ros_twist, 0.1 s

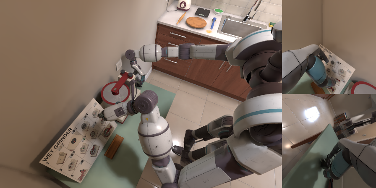R 659 -279 42, 8 49 -87, -99 15 0, 29, tips 21 23 153, 22 92 155, 9 54 92. L 636 213 365, 49 -30 -82, -55 -84 -2, 45, tips 21 -13 153, 21 -103 155, 9 -54 93. Base. Camera 384 512 1030, 16 -56 -81, -94 -34 4

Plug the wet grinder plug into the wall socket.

right_twist: {linear: {x: 0.000, y: 0.000, z: 0.000}, angular: {x: 0.00, y: 0.00, z: 0.00}}
right_gripper: {position: 0.026}
right_thumb: {thumb_x: 0.000, thumb_y: 0.015, thumb_z: -0.001}
right_index: {index_x: 0.001, index_y: 0.019, index_z: 0.000}
right_middle: {middle_x: 0.000, middle_y: 0.000, middle_z: 0.000}
left_twist: {linear: {x: 0.000, y: 0.000, z: 0.000}, angular: {x: 0.00, y: 0.00, z: 0.00}}
left_gripper: {position: 0.045}
left_thumb: {thumb_x: 0.000, thumb_y: 0.000, thumb_z: 0.000}
left_index: {index_x: 0.000, index_y: 0.000, index_z: 0.000}
left_middle: {middle_x: 0.000, middle_y: 0.000, middle_z: 0.000}
cmd_vel: {linear: {x: 0.000, y: 0.000}, angular: {z: 0.00}}
